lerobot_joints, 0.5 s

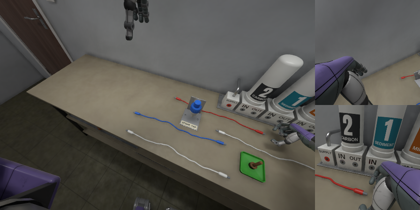R joints 26 48 1 68 78 -47 -5, 495 -457 51, 13 44 -89, 96 -27 0, 32, tips 16 12 115, 16 75 108, 6 44 75, -10 40 66. L joints 133 51 -81 116 82 -93 65, 461 152 472, 0 0 -100, -100 0 0, 96, tips 15 12 123, 21 -106 124, 4 -106 125, -13 -107 122. Torso joints 485. Base. Head 14 52. Camera 131 18 589, 60 15 -79, 24 -97 0
{"right_j1.pos": 26.4, "right_j2.pos": 47.8, "right_j3.pos": 1.0, "right_j4.pos": 68.0, "right_j5.pos": 78.0, "right_j6.pos": -47.5, "right_j7.pos": -5.3, "right_grip.pos": 34, "right_thumb_x.pos": 15.8, "right_thumb_y.pos": 12.0, "right_thumb_z.pos": 114.7, "right_index_x.pos": 16.2, "right_index_y.pos": 75.0, "right_index_z.pos": 108.2, "right_middle_x.pos": 5.9, "right_middle_y.pos": 43.8, "right_middle_z.pos": 74.9, "right_ring_x.pos": -9.9, "right_ring_y.pos": 40.3, "right_ring_z.pos": 66.0, "left_j1.pos": 133.2, "left_j2.pos": 50.6, "left_j3.pos": -81.0, "left_j4.pos": 116.3, "left_j5.pos": 82.4, "left_j6.pos": -92.8, "left_j7.pos": 64.9, "left_grip.pos": 100, "left_thumb_x.pos": 15.0, "left_thumb_y.pos": 12.0, "left_thumb_z.pos": 123.1, "left_index_x.pos": 21.1, "left_index_y.pos": -105.7, "left_index_z.pos": 124.2, "left_middle_x.pos": 4.0, "left_middle_y.pos": -106.2, "left_middle_z.pos": 125.3, "left_ring_x.pos": -12.5, "left_ring_y.pos": -106.9, "left_ring_z.pos": 121.5, "t1.pos": 484.7, "forward.pos": 0.0, "left.pos": 0.0, "turn_left.pos": 0.0, "pan.pos": 13.9, "tilt.pos": 52.1}

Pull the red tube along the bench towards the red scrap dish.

{"right_j1.pos": 27.2, "right_j2.pos": 47.1, "right_j3.pos": 0.5, "right_j4.pos": 66.7, "right_j5.pos": 77.8, "right_j6.pos": -47.2, "right_j7.pos": -5.9, "right_grip.pos": 16, "right_thumb_x.pos": 16.5, "right_thumb_y.pos": 22.1, "right_thumb_z.pos": 106.3, "right_index_x.pos": 17.7, "right_index_y.pos": 64.9, "right_index_z.pos": 106.5, "right_middle_x.pos": 5.9, "right_middle_y.pos": 43.8, "right_middle_z.pos": 73.8, "right_ring_x.pos": -9.9, "right_ring_y.pos": 40.3, "right_ring_z.pos": 65.5, "left_j1.pos": 133.2, "left_j2.pos": 50.6, "left_j3.pos": -81.0, "left_j4.pos": 116.3, "left_j5.pos": 82.4, "left_j6.pos": -92.7, "left_j7.pos": 64.9, "left_grip.pos": 100, "left_thumb_x.pos": 15.0, "left_thumb_y.pos": 12.0, "left_thumb_z.pos": 123.1, "left_index_x.pos": 21.1, "left_index_y.pos": -105.7, "left_index_z.pos": 124.2, "left_middle_x.pos": 4.0, "left_middle_y.pos": -106.2, "left_middle_z.pos": 125.3, "left_ring_x.pos": -12.5, "left_ring_y.pos": -106.9, "left_ring_z.pos": 121.5, "t1.pos": 484.7, "forward.pos": -0.1, "left.pos": 0.1, "turn_left.pos": 0.0, "pan.pos": 13.8, "tilt.pos": 51.9}
